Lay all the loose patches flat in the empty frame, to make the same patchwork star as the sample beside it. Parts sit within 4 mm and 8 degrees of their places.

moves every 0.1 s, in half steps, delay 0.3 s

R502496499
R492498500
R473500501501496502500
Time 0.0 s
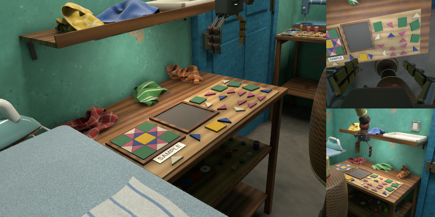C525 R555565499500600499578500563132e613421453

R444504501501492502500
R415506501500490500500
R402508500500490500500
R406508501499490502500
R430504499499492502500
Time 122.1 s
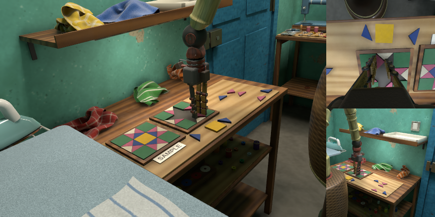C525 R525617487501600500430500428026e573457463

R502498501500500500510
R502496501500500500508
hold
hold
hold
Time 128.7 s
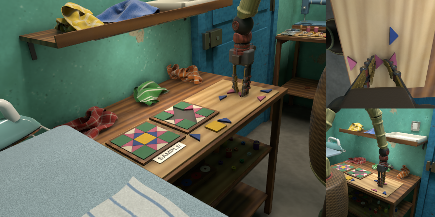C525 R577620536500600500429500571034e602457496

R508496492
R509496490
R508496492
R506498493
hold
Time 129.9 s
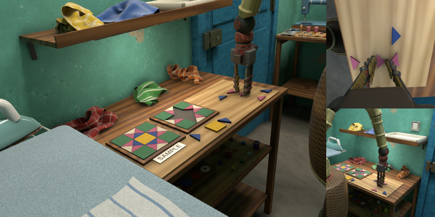C525 R578619535500600499429500571034e603456495

hold
hold
hold
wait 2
R503500497498500499488
hold
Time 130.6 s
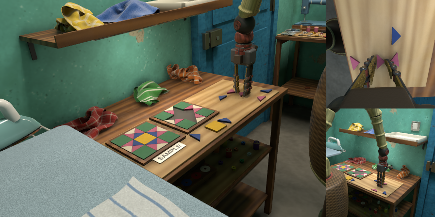C525 R578620535500600500429500571034e603456495

hold
hold
hold
hold
hold
R503504497500500500494
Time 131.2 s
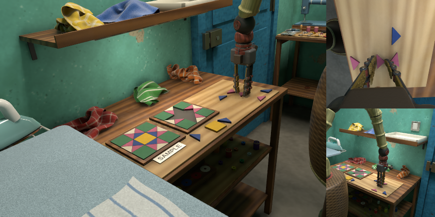C525 R578619535500600499429500571031e603456495

R502504499
hold
R502498499
R502488499499500498506
R493476494499494498500
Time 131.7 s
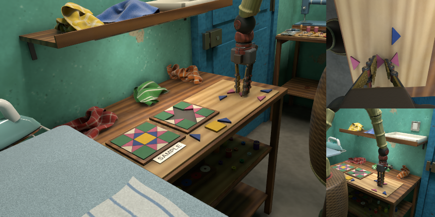C525 R578619535500600499430500571025e603456495

R478470488500484500500
R473472486501482502500
R484486489500490500500
hold
hold
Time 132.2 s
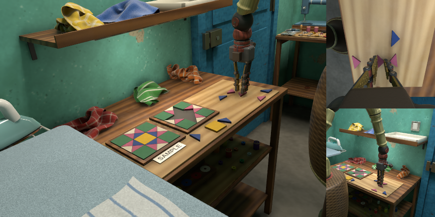C525 R575615534500600499424501565021e602453492

hold
R502496499
hold
hold
hold
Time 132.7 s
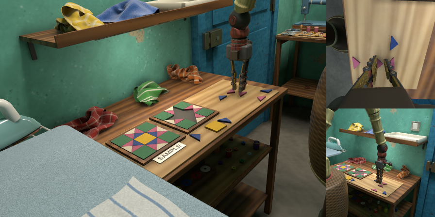C525 R573614533501600499423501564021e602453491

R502494499500500500514
R502490499502500501500
R500484500
R501482498
R502484499
R502490501
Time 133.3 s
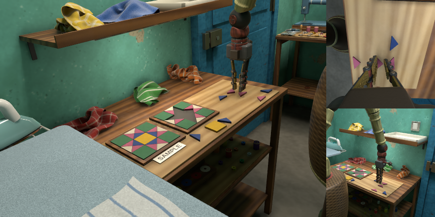C525 R573613533501600500423501564022e602451490

R502494501
hold
hold
hold
hold
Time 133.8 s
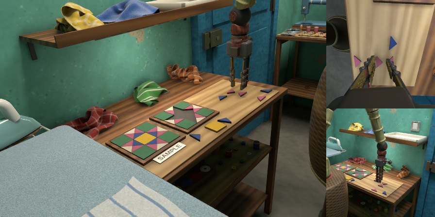C525 R573611533501600500423501564035e603450490

R511504505499506502500
R522510512499512502500
R523512513500512500500
R520508510500510500500
R512502503500506500500
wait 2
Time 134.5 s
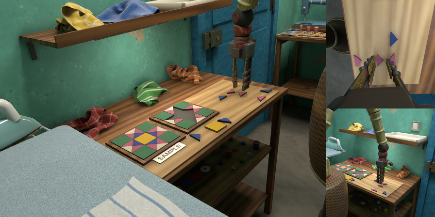C525 R577613535500600499428501569035e604452492

hold
hold
R502508499500502500500
R502518499
R502522499
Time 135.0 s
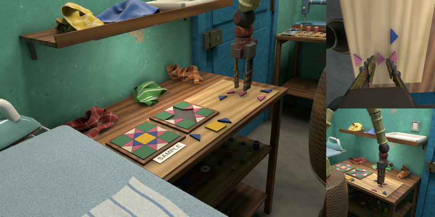C525 R578614535500600499429501570035e605452493

R502518501
R502514499
R501506498
R501502498
hold
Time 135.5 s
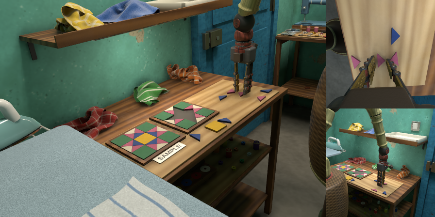C525 R578619535500600499430501571035e603456495

hold
hold
hold
R502496499500500500487
hold
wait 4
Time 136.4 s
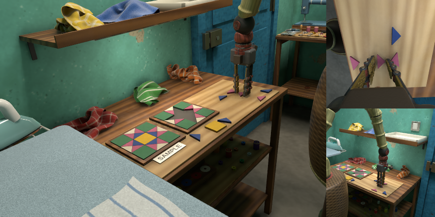C525 R578620535500600499430501571035e603456495

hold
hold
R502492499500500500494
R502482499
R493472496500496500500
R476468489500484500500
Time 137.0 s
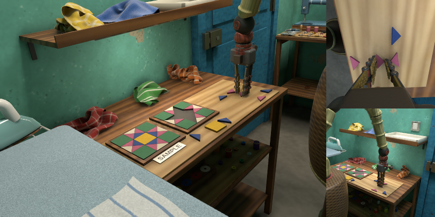C525 R578619535500600499430501571026e603456495

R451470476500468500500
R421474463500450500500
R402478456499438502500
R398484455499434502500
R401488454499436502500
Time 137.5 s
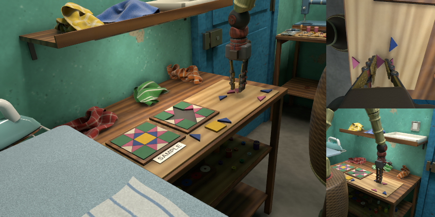C525 R567612531501600500415501553027e599452489

R401492454498436501500
R402494456498434501500
R402498456499434502500
R400500456499436502500
R400504456499436502500
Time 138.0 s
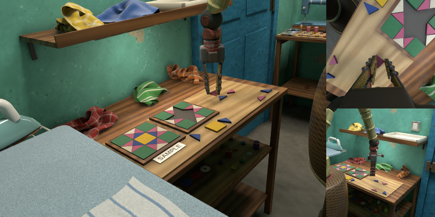C525 R539610519502600499400501493026e584455480

R407506460499438502500
R417506462499444504500
R434504469499456504500
R458502480499470502500
R480500490499484502500
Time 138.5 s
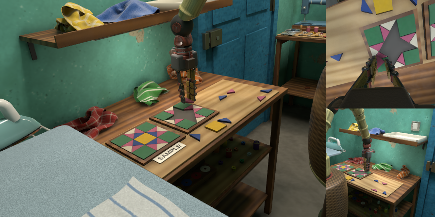C525 R512612508502600500421501439026e570462472

R495498496
hold
hold
hold
hold
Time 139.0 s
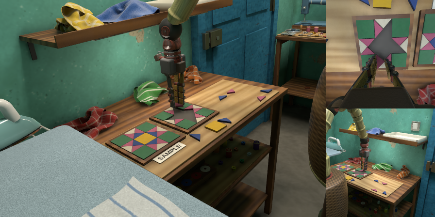C525 R506613505500600499431500428026e567465471

R502496501
hold
R503496503
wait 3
R502502499
R502508499
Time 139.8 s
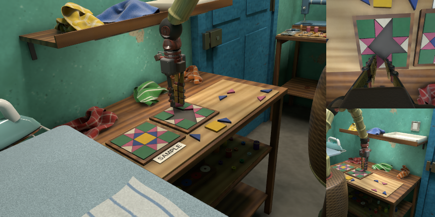C525 R506613505500600499431500428026e567465471

R502512499
R502510499
R502508501
R501504502
R499500504
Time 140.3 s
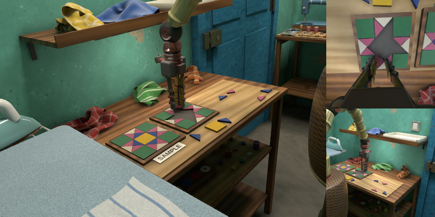C525 R506616505501600499431500428026e566467471

R498498506
hold
hold
hold
hold
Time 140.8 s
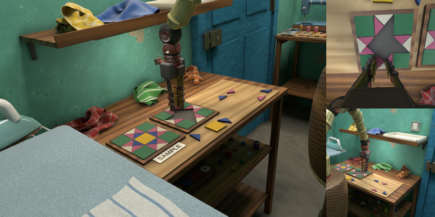C525 R505617506501600499431500428026e565468472

hold
hold
R502496501500500500510
R502496501500500500509
hold
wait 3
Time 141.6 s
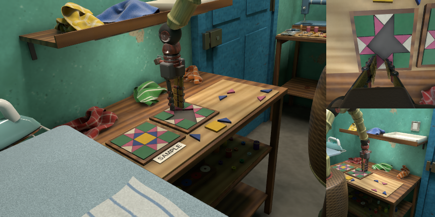C525 R505617506501600499431500428033e565468472

R502494499
R502486499
R506478500500502500500
R524478505500510500500
R548484507500522500500
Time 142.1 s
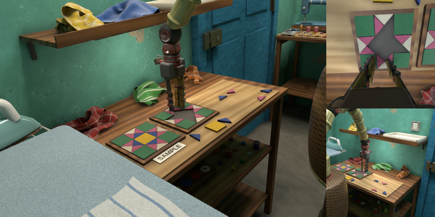C525 R505616506501600499431500428035e566468472

R583484515500540500500
R613484519500554500500
R627484521500560500500
R627486521500562500500
R625490520500562500500
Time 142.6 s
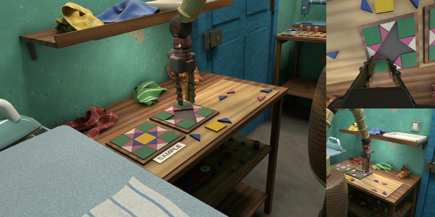C525 R522612509500600499413500451035e575459474

R625494520499562498500
R627498523499562498500
R627502523501562498500
R627504521501562498500
R625506522501562498500
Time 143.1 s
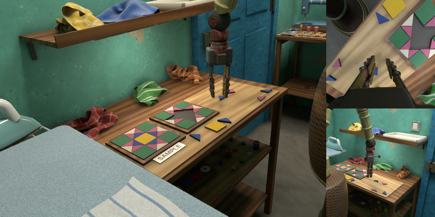C525 R556611514499600499400499507035e593449479

R617508520501558498500
R601508518501550498500
R573504514501534498500
R545502508501520498500
R520500503501510498500
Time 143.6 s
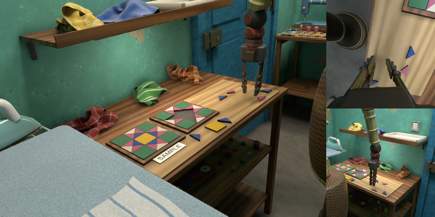C525 R588613519499600499419500559035e609446486

hold
hold
hold
hold
hold
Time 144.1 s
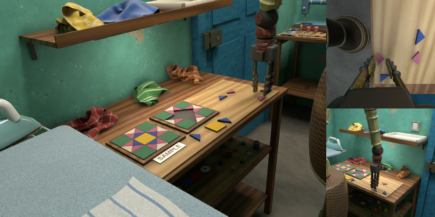C525 R593614520500600499425500566035e612447487

hold
hold
R501498498
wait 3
R502506499
R502516499
R502522499
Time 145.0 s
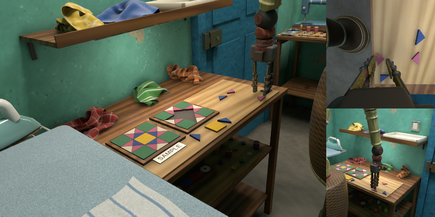C525 R593614520500600499425500566035e612447487

R500520500
R500514500
R502506499
R503502497500500500500
hold
